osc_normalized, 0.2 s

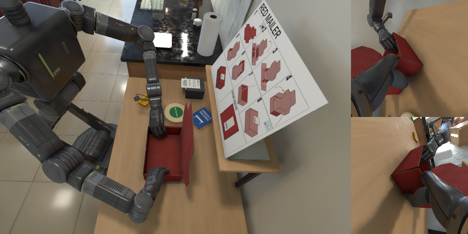R 578 -251 822, 40 28 -87, -37 92 13, 4, tips 16 41 121, 21 60 125, 4 60 125, -12 60 121, -28 61 109. L 492 -15 819, 34 -7 -94, -10 99 -11, 3, tips 14 -43 122, 20 -62 125, 3 -61 125, -13 -60 122, -27 -60 109. Base. Camera 636 -464 1647, -8 56 -82, 97 25 7

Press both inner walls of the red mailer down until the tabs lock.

[0.000, 0.004, 0.003, -0.041, -0.013, -0.001, 0.89, -0.007, -0.050, 0.011, -0.002, 0.043, 0.007, -0.004, 0.019, 0.003, 0.000, 0.013, 0.000, -0.002, 0.014, 0.004, -0.002, -0.013, 0.034, -0.056, -0.016, 0.005, 1.00, 0.000, 0.000, 0.000, 0.000, 0.000, 0.000, 0.000, 0.000, 0.000, 0.000, 0.000, 0.000, 0.000, 0.000, 0.000, 0.000, 0.000, 0.000]
